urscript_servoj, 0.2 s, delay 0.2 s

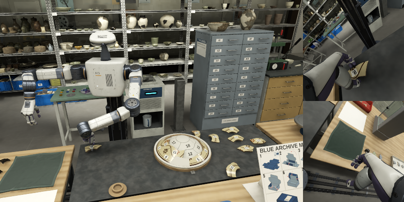R joints 82 80 -79 116 80 -80 36, 451 -371 213, -34 0 -94, 94 0 -34, 46, tips 15 16 124, 24 77 125, 7 78 125, -10 40 66, -22 39 60. L joints 65 7 -86 64 103 -91 -106, 452 -29 22, -1 2 -100, 95 31 0, 46, tips 15 -16 124, 24 -77 125, 6 -77 125, -10 -40 67, -21 -39 60. Torso joints 771. Base. Camera 1574 472 849, -91 -8 -40, -8 100 -2
servoj([1.4226, 1.3962, -1.3713, 2.0252, 1.3927, -1.3884, 0.6325]) # right
rq_move(132) # right
set_thumb([0.015, 0.016, 0.124]) # right
set_index([0.024, 0.077, 0.125]) # right
set_middle([0.007, 0.078, 0.125]) # right
set_ring([-0.010, 0.040, 0.066]) # right
set_little([-0.022, 0.039, 0.060]) # right
servoj([1.1388, 0.1172, -1.5095, 1.1244, 1.7988, -1.5814, -1.8497]) # left
rq_move(132) # left
set_thumb([0.015, -0.016, 0.124]) # left
set_index([0.024, -0.077, 0.125]) # left
set_middle([0.006, -0.077, 0.125]) # left
set_ring([-0.010, -0.040, 0.067]) # left
set_little([-0.021, -0.039, 0.060]) # left
set_torso([0.771])
set_base([0.000, 0.000, 0.0000])

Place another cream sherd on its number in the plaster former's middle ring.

set_ring([-0.010, 0.041, 0.065]) # right
set_little([-0.021, 0.039, 0.060]) # right
servoj([1.1351, 0.1159, -1.5105, 1.1203, 1.7956, -1.5789, -1.8537]) # left
rq_move(150) # left
set_thumb([0.015, -0.021, 0.124]) # left
set_index([0.024, -0.072, 0.125]) # left
set_middle([0.006, -0.072, 0.125]) # left
set_base([0.000, 0.000, -0.0001])
